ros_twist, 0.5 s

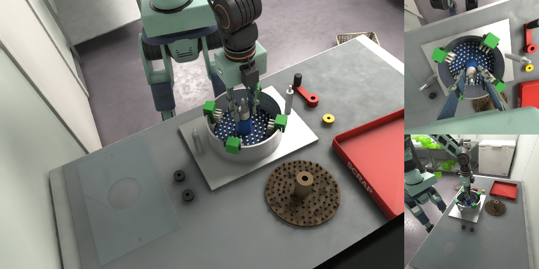R 502 148 968, -1 0 -100, -30 95 0, 34. Base. Camera 1020 76 1578, -60 -5 -80, 11 98 -14

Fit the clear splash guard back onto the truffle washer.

twist: {linear: {x: 0.000, y: -0.001, z: 0.032}, angular: {x: 0.00, y: 0.00, z: 0.00}}
gripper: {position: 0.044}
cmd_vel: {linear: {x: 0.000, y: 0.000}, angular: {z: 0.000}}
